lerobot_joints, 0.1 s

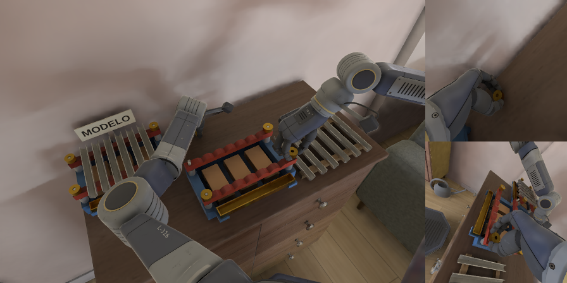R joints 67 67 -87 120 85 -70 -25, 364 -127 1034, 1 -2 -100, 28 96 -1, 19, tips 15 28 125, 24 60 125, 6 63 125, -10 43 56, -22 42 51. L joints 7 69 -86 49 53 -46 31, 662 -5 918, 0 0 -100, -94 35 0, 20, tips 15 -29 124, 24 -63 125, 6 -64 125, -10 -40 62, -21 -39 56. Torso joints 667. Base. Camera 115 224 1588, 56 -28 -78, -53 -85 -7
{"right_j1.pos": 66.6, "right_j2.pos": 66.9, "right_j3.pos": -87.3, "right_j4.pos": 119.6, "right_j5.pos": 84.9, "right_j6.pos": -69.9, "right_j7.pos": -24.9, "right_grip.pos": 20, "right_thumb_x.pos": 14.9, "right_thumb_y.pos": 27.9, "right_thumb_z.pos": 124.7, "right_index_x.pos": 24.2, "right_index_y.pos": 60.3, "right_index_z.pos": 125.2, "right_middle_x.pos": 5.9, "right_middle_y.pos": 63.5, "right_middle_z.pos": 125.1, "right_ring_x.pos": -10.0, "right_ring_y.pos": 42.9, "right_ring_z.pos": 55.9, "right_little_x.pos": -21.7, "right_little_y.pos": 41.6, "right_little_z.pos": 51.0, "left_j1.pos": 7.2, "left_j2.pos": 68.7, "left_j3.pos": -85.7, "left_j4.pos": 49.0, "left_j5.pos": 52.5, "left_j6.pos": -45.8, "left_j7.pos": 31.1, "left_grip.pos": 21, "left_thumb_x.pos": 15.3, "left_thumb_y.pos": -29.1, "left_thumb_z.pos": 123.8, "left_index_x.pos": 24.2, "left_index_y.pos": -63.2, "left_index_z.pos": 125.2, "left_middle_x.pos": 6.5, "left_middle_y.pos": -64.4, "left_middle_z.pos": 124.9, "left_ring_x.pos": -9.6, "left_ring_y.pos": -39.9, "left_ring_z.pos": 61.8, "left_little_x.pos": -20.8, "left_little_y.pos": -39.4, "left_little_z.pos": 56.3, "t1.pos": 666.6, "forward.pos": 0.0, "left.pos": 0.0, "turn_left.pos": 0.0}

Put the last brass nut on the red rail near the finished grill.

{"right_j1.pos": 66.6, "right_j2.pos": 66.9, "right_j3.pos": -87.3, "right_j4.pos": 119.6, "right_j5.pos": 84.8, "right_j6.pos": -69.9, "right_j7.pos": -24.9, "right_grip.pos": 4, "right_thumb_x.pos": 13.6, "right_thumb_y.pos": 39.8, "right_thumb_z.pos": 122.0, "right_index_x.pos": 22.9, "right_index_y.pos": 56.6, "right_index_z.pos": 124.2, "right_middle_x.pos": 5.7, "right_middle_y.pos": 54.7, "right_middle_z.pos": 121.4, "right_ring_x.pos": -10.1, "right_ring_y.pos": 43.2, "right_ring_z.pos": 55.6, "right_little_x.pos": -21.3, "right_little_y.pos": 41.5, "right_little_z.pos": 51.0, "left_j1.pos": 11.5, "left_j2.pos": 70.2, "left_j3.pos": -85.7, "left_j4.pos": 57.8, "left_j5.pos": 49.7, "left_j6.pos": -51.4, "left_j7.pos": 36.7, "left_grip.pos": 5, "left_thumb_x.pos": 16.3, "left_thumb_y.pos": -44.0, "left_thumb_z.pos": 119.7, "left_index_x.pos": 22.9, "left_index_y.pos": -56.1, "left_index_z.pos": 123.2, "left_middle_x.pos": 6.2, "left_middle_y.pos": -56.4, "left_middle_z.pos": 121.9, "left_ring_x.pos": -9.5, "left_ring_y.pos": -39.9, "left_ring_z.pos": 58.8, "left_little_x.pos": -19.9, "left_little_y.pos": -39.4, "left_little_z.pos": 54.7, "t1.pos": 666.7, "forward.pos": 0.0, "left.pos": 0.1, "turn_left.pos": 0.0}
